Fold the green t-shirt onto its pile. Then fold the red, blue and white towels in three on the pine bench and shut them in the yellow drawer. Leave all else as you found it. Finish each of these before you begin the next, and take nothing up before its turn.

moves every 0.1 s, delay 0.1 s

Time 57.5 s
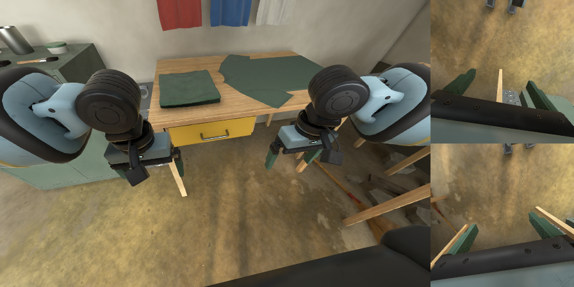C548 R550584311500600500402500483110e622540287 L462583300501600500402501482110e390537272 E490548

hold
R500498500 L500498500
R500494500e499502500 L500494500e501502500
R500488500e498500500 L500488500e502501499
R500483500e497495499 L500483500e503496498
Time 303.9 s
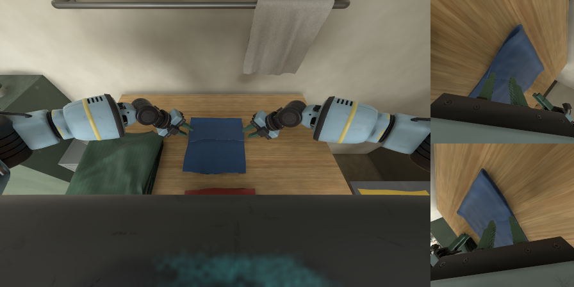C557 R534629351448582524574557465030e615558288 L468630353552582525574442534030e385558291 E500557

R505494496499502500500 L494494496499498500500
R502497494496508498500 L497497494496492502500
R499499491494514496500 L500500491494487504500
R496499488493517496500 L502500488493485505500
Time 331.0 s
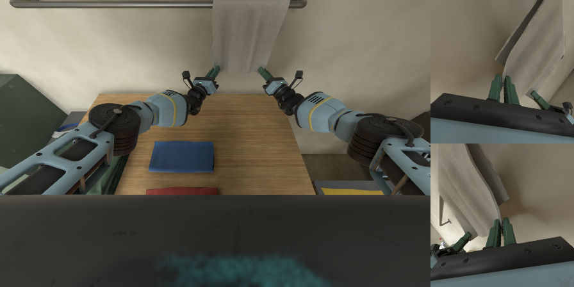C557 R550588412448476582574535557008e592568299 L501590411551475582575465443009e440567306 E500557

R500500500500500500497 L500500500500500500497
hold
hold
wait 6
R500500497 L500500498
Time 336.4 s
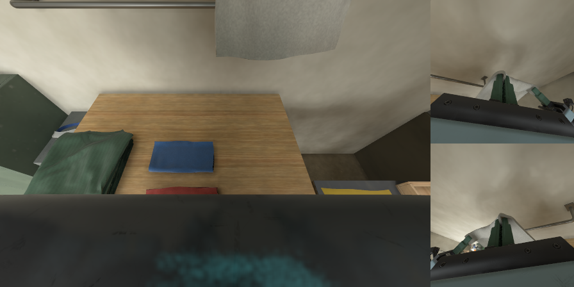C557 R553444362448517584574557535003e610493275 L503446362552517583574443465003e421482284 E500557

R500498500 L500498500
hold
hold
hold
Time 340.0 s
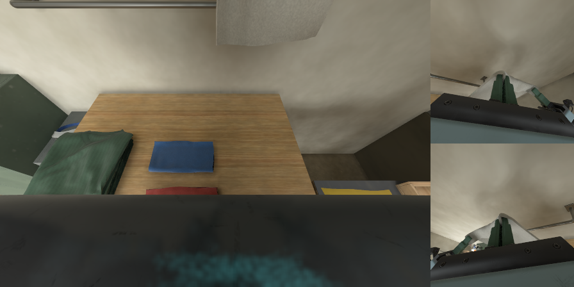C557 R553443362448517584574557535003e609492275 L503445362552517584574442466003e421482284 E500557

hold
hold
hold
hold
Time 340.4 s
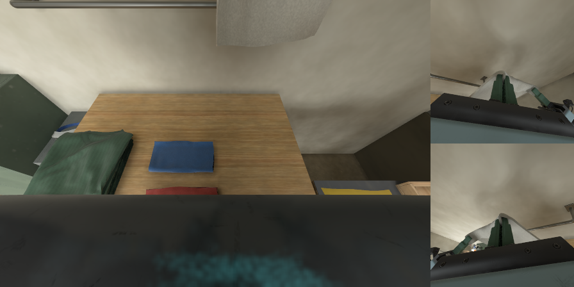C557 R553443362448517584574557535003e609492275 L503445362552517584574442466003e421482284 E500557

hold
hold
hold
hold
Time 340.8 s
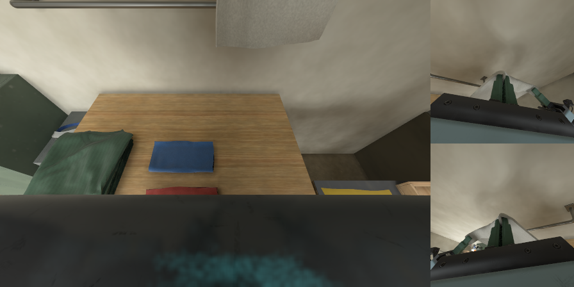C557 R553443362448517584574557535003e609492275 L503445362552517584574442466003e421482284 E500557

hold
hold
hold
hold
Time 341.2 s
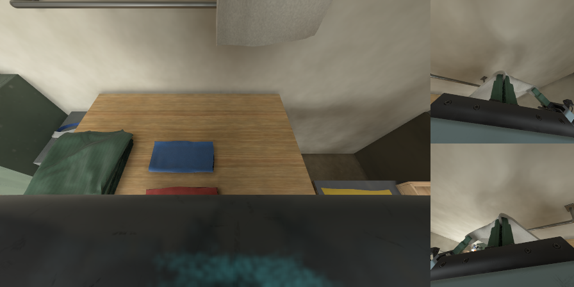C557 R553443362448517584574557535003e609492275 L503445362552517584574442466003e421482284 E500557

hold
hold
hold
hold
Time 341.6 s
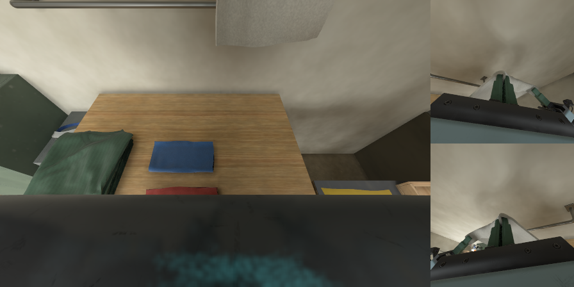C557 R553443362448517584574557535003e609492275 L503445362552517584574442466003e421482284 E500557

hold
hold
hold
hold
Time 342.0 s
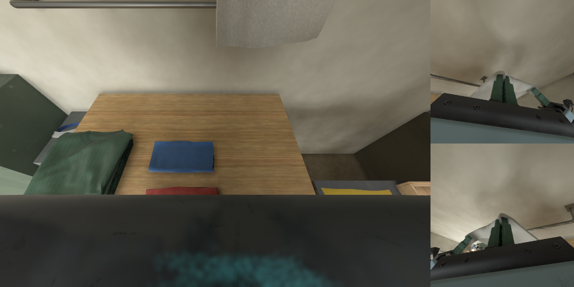C557 R553443362448517584574557535003e609492275 L503445362552517584574442466003e421482284 E500557

hold
hold
hold
hold
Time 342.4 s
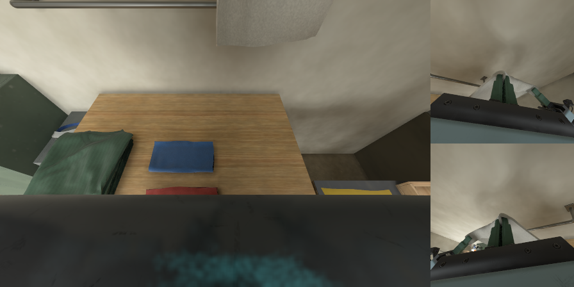C557 R553443362448517584574557535003e609492275 L503445362552517584574442466003e421482284 E500557

hold
hold
hold
hold
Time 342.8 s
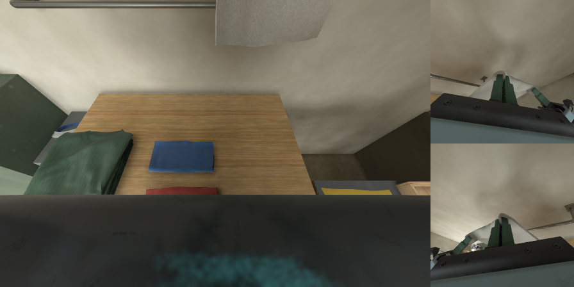C557 R553443362448517584574557535003e609492275 L503445362552517584574442466003e421482284 E500557

hold
hold
hold
hold
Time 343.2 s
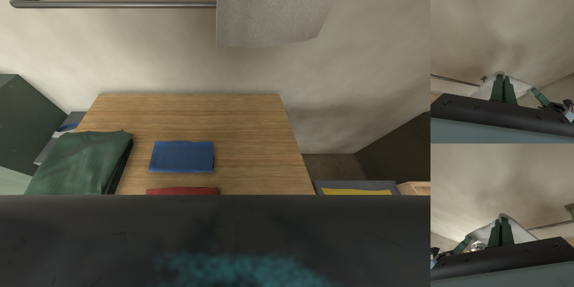C557 R553443362448517584574557535003e609492275 L503445362552517584574442466003e421482284 E500557

hold
B496499500
B487496500
B474493499
B462489499
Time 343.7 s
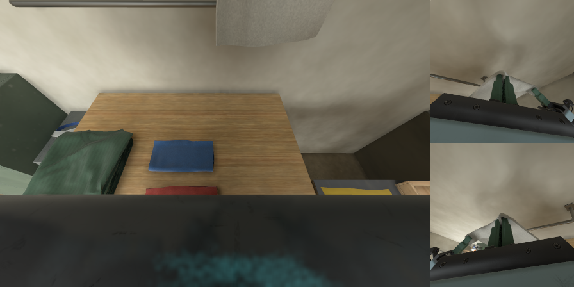C558 R553444363448517584574557535003e610492274 L503445363552517584574442466003e422482283 E500557

B451486499
B444484499
B441483499
B440482499
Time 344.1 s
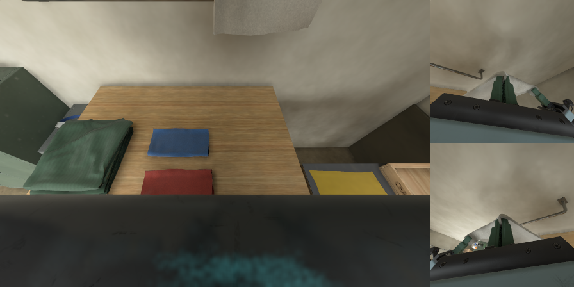C557 R553443362448517584574557535003e609492275 L503445362552517584574442466003e421482284 E500557

B443483499
B448485499
B456488499
B466490499
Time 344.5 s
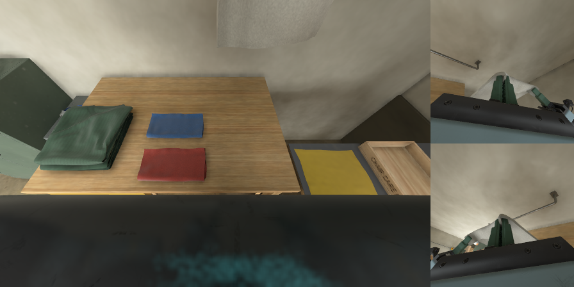C557 R553443362448517584574557535003e609492276 L503445362552517584574443466003e421482285 E500557

B478494500
hold
R499502506499500500500
hold
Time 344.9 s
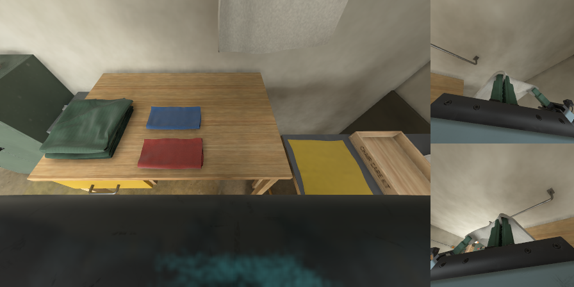C557 R553443362448516584574557535003e609492276 L503444362552517584574443466003e421482285 E500557

hold
hold
hold
R500499499
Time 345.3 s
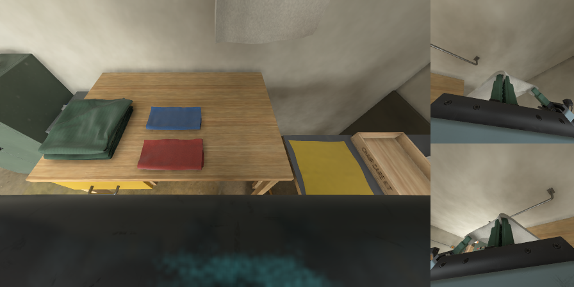C557 R553443363448517584574557535003e609492275 L503445362552517584574442466003e421482284 E500557

hold
hold
hold
hold
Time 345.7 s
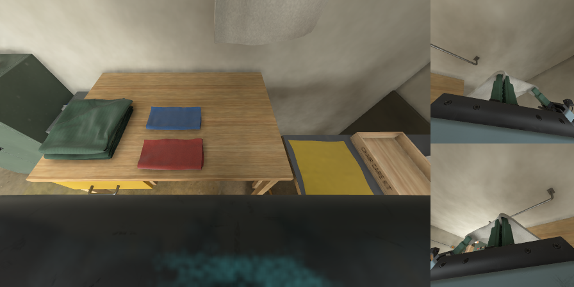C557 R553443363448517584574557535003e609492275 L503445362552517584574442466003e421482284 E500557

hold
hold
hold
R500502499499500500500 L500502499
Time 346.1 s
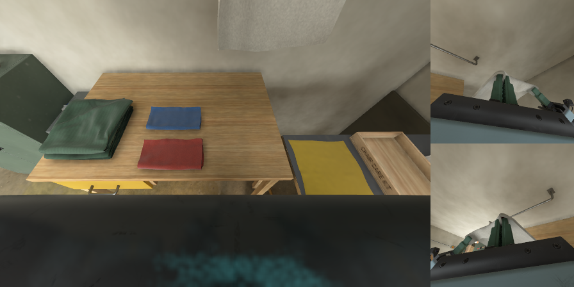C557 R553443363448517584574557535003e609492275 L503445362552517584574442466003e421482284 E500557

R500503498 L500503498499500500500
R500505496498500501500 L499506496497500500500
R500508495496500501500 L499508494496501499500
R499512492494499501500 L499512492495501499500
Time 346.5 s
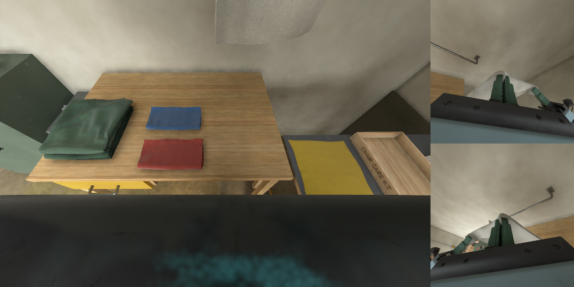C557 R553444362448518583574558534003e610493275 L503446361552518583574442467003e421482284 E500557

R498515490493498501500 L498515491493501499500
R498518488492498501500 L498518488492501499500
R499521487491499502500e509510500 L498521486491501498500
R499524484490499502500 L498524484489501498500
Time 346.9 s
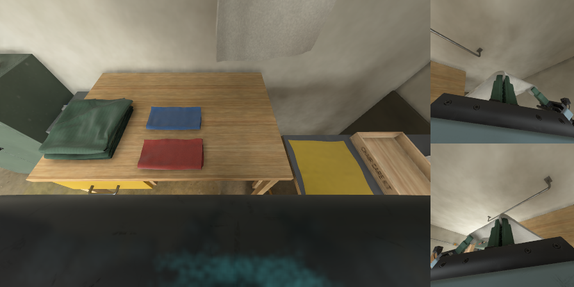C557 R553451358446525580573562530003e613495274 L502452357554525581573438471003e416483284 E500557

R499527483488498502500 L498527483487502498500
R499529482487497502500 L498529482487502498500
R499531481486497502500 L498531481487502498500e485506499
R499532481486498502500 L498533481486502498500e486506499
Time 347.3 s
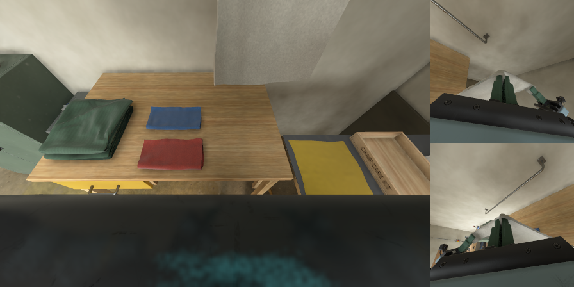C557 R552462351443536574570569521003e618499273 L501463350557536574570431480003e410486285 E500557

R499532480486498502500 L498532481486502498500
R499533481486497503500 L499532481486502498500
R499532482486497503500e511510493 L499533481486502498500
R500532482486498502500 L499533482486502498500
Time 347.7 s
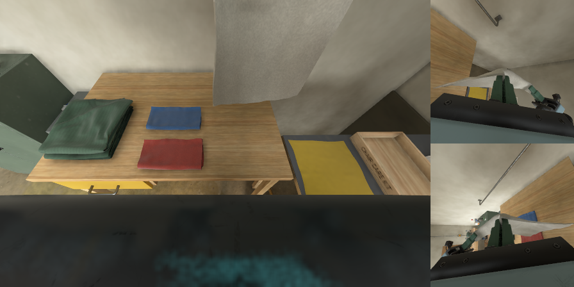C557 R552476342439548563567574509003e623505270 L501477342560548564567426492003e404490285 E500557

R500532481486499502500 L500532482486501498500
R500534482486500502500 L500533482486500498500e490510502
R501533482486500502500 L500533482486500498500e490509501
R501533483486500502500 L500533483486500498500e490511502
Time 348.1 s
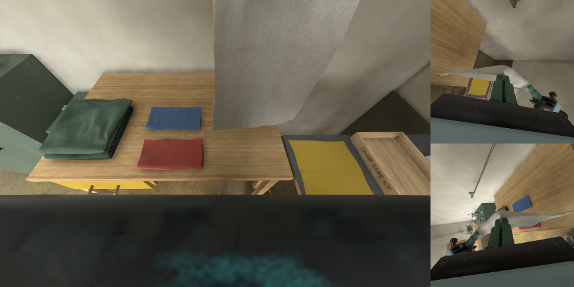C557 R552490334436557551564576495003e628510267 L501491334563557552564424506003e400495287 E500557

R501533483486500502500 L500533483486501498500e492513504
R501533483486499502500 L500534483486501498500e493514505
R501533483486499502500 L501533483486500498500e492512503
R502532484487500502500 L501532484487500498500
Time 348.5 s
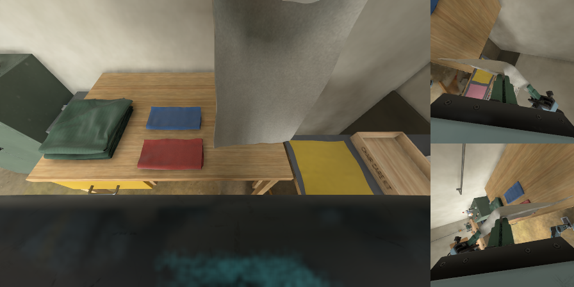C557 R552504327434565539562576479003e632515264 L501505326565565539562424521003e396500288 E500557

R502530485488500502500 L501530485488500498500
R501526487489500502500 L501527487489500498500
R501524488490500502500 L501524489490500499500
R501521490492500501500 L501521490491500499500
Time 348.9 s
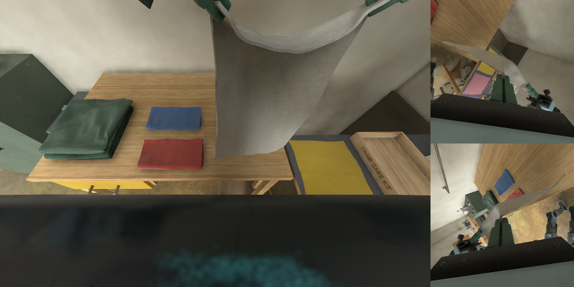C557 R552517321432568527560573466003e635521260 L501518320568568528559427535003e393506289 E500557

R501517492493500501500 L501517491493500499500
R501514494494499501500e502501495 L501514494494500499500
R501511495495500501500e502502496 L501511496495500499500
R501507496497500500500e502503497 L501507497
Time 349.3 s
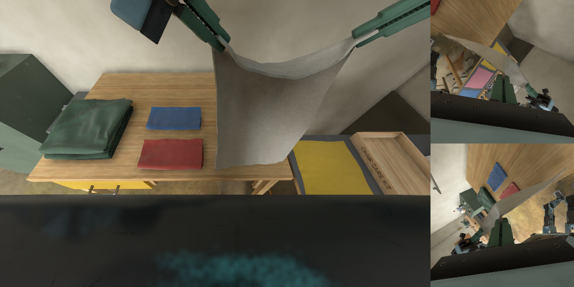C557 R553525317431569519559570459003e637524258 L502526316569570520558431542003e391510291 E500557

R501505498498500500500 L500504498498500500500
hold
hold
L500500500
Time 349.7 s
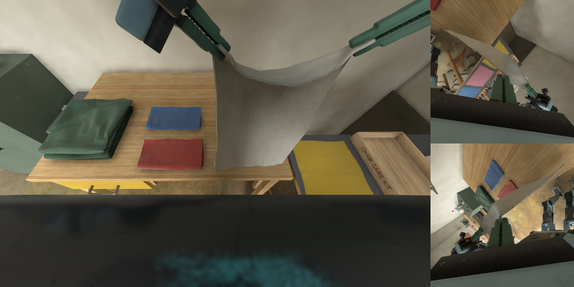C557 R553527316430570517558569457003e637525257 L502528315569570518558432545003e391511291 E500557

hold
hold
hold
hold
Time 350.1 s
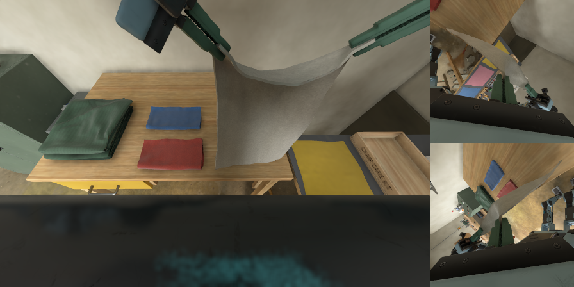C557 R553527316430570517558569457003e637525257 L502528315569570518558432545003e391511291 E500557

hold
hold
hold
hold
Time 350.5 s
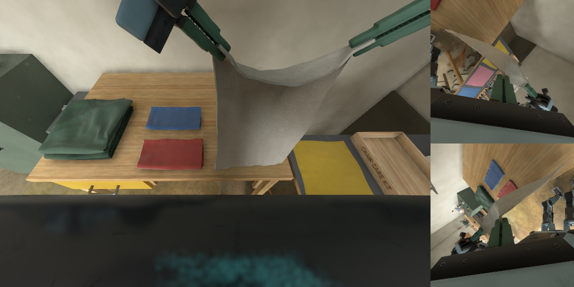C557 R553527316430570517558569457003e637525257 L502528315569570518558432545003e391511291 E500557

hold
hold
hold
hold
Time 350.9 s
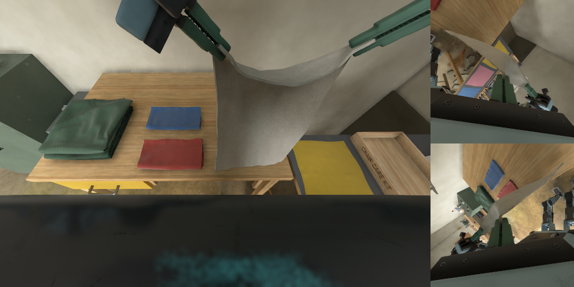C557 R553527316430570517558569457003e637525257 L502528315569570518558432545003e391511291 E500557

R501502500 L501501500
R501505500 L502503500
R503511500 L503507500500500500500e501499500
R504515500 L504510500
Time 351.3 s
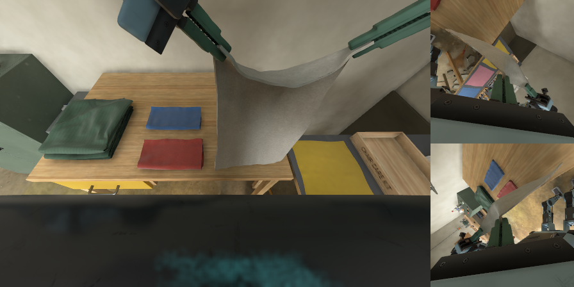C557 R553528316430570517558569457003e638525257 L502529315569570518558432545003e391511291 E500557

R505520501 L504514501
R504524502 L504517502501500500500
R503528505501500499500 L502524505502500500500
R501530508502500499500 L501528509503500500500
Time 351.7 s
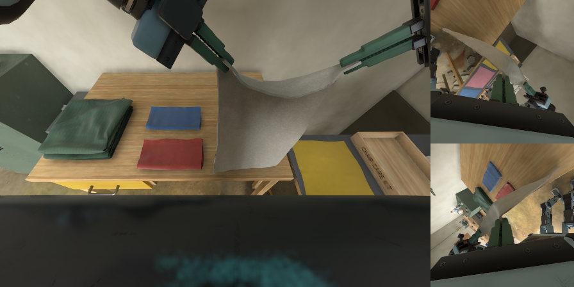C557 R555536316430570517558569457003e639529254 L504534316569570518558431544003e392512292 E500557

R500530513503500499500e501505498 L499529514503500500500e498513504
R500528517504500499500 L499528518503500501500e499511503
R500525522504500498500 L500525522504500502500
R500524526504500497500 L500523526504500502500
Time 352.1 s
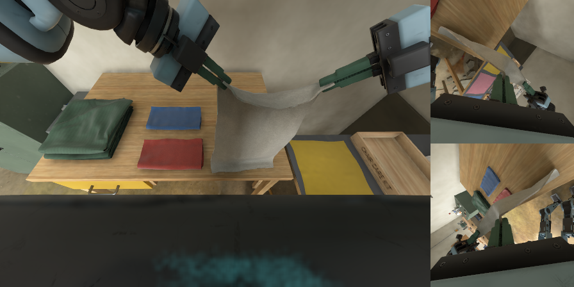C557 R555549322431570519560570460003e640532254 L504547321569569521559430540003e391519294 E500557

R500524528504500497500 L500523529503500503500
R500521529504500497500 L500521529504500503500
R500522528504500497500 L500521528504500503500
R500523527503500497500 L500522528503500502500e506509506
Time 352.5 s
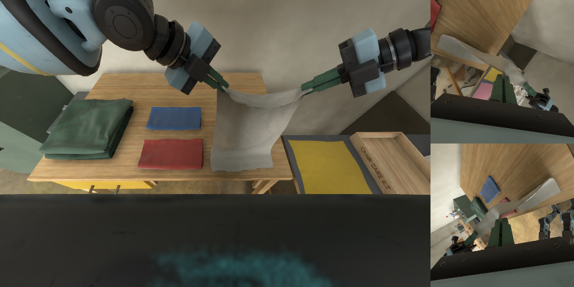C557 R555559334434571523562569464003e637533261 L504557333566571524562430536003e394524298 E500557

R500523526502501497500 L500523527502500502500
R500524526502500497500 L499523526502500503500
R500523525503500497500e492502514 L500522525502500503500
R501525524502500497500e491502515 L500524525502500503500
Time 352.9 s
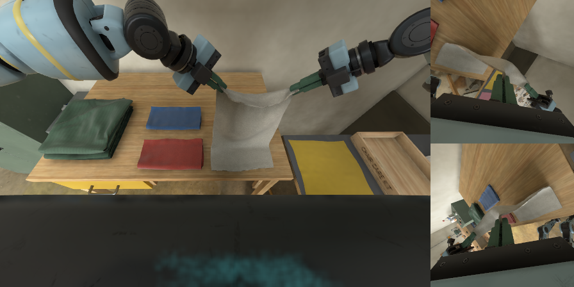C557 R555568345437573526565568467003e633536268 L504566344564572527564431534003e398528300 E500557

R501524525502500497500 L500524526503500503500
R500525525502500497500 L500525525502500503500
R500524525502500497500 L500523525502500502500
R500525524502500497500 L499524525502500503500e512510505
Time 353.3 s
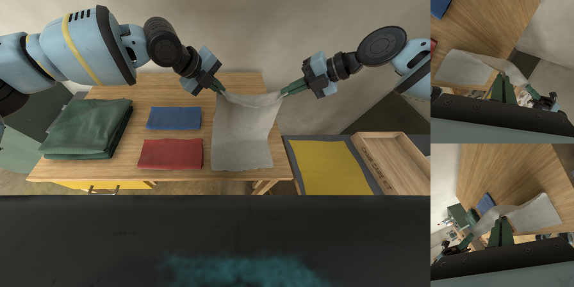C557 R555579356439575528568567469003e629538276 L504577355560574529567433532003e403534303 E500557

R500524524502501497500 L500524525502500503500e515509506
R500524525502501497500 L500523526
R500525525501500497500 L500524525501500502500
R500524525 L500523526501500503500
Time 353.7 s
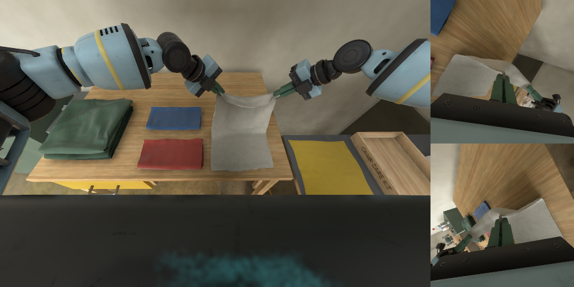C557 R555590366442576529570565470003e623542283 L504588366558576530570435530003e409539306 E500557

R500524525501500498500e481508517 L500523526501499503500
R500524524501500497500 L500524525501499502500
R500523524501501497500 L500522524501500502500
R500523522500501497500 L500522523501500502500
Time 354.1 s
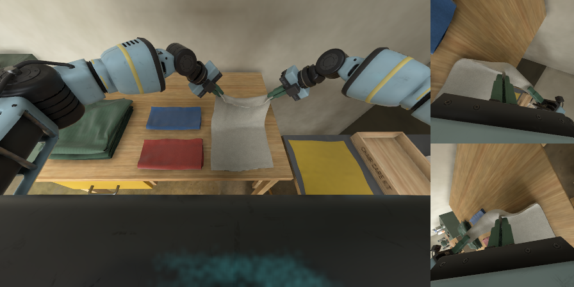C557 R555600377444578530572563471003e614546291 L504598377555578531572437530003e417546308 E500557

R500519520 L500519521
R500516517501500498500 L501516518501499502500
R501513514501500498500 L500512515
R500510511 L500509511
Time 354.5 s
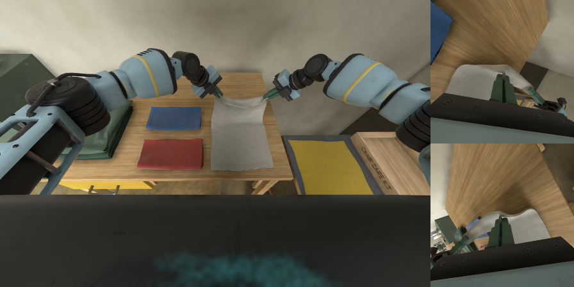C557 R555609386447579530574561470003e605552297 L504607386553579531573439530003e427552309 E500557

R500507507 L500507507
R500505504 L500504504
R500502502500500499500 L500502502500500501500
hold
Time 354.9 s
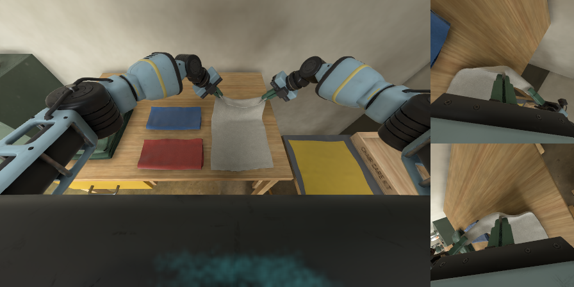C557 R555613389447579531574560471003e601554299 L504610389552579532573439530003e432555309 E500557

hold
L499500500
hold
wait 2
R501500498 L500500498
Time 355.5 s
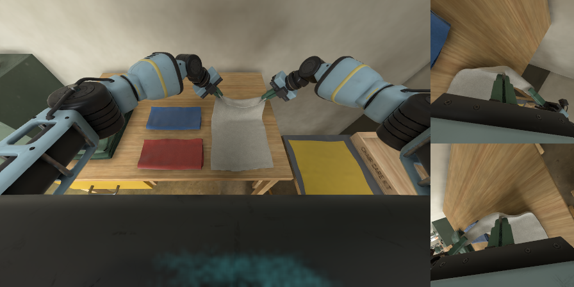C557 R555613390448580531574560471003e600554299 L504610389552579532574440530003e433554309 E500557

R501501495 L499501495
R501502490499500500500 L498503490499501500500e488496500
R500504486498500500500 L497505485498501500500
R500505482497499500500e513496492 L496508481497500501500
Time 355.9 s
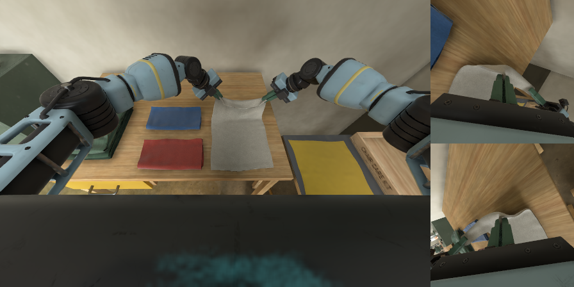C557 R555613387448580530574560470003e603554298 L504611386552580531574440530003e430554309 E500557

R501507479497499500500e515496491 L497510478496500501500
R501510478497500500500e516499489 L498512477
R501513478e514502489 L497516477497501500500
R500514479498500500500e512502490 L498517478
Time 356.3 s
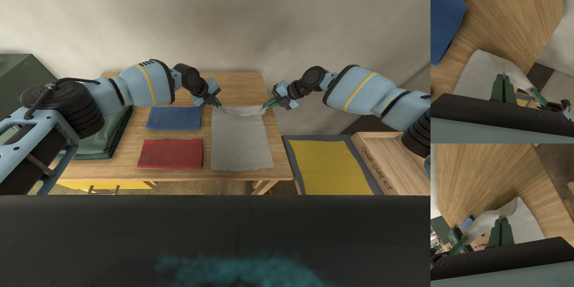C557 R555617378448581527574558468003e609553294 L503615377552581528574441533003e422553308 E500557

R501516480 L499518479498500500500
R501519480498499500500 L499521479498500501500
R501516481498499500500 L499519481498500501500
R500517482 L498521481
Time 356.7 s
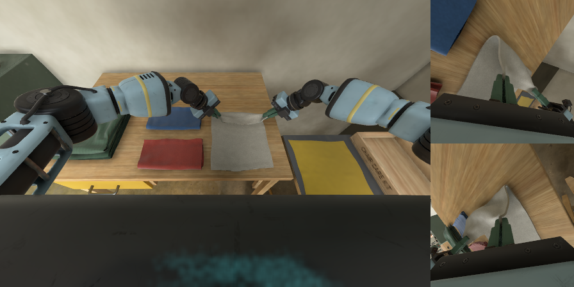C557 R556624369448582525574558467003e614555290 L502623368552582525574442534003e417556307 E500557

R500518482 L499520482
R500518483 L499520483
R501518483 L499520484
R500515486e505502495 L499518486
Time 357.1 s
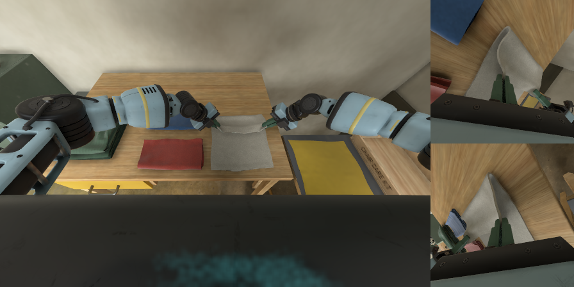C557 R556631362448582524575557467003e617557286 L502632361552582525574443534003e414559305 E500557

R500512489e503501496 L499514489
R500508493e502501498 L499510493
R501506496 L500506497
L500504498
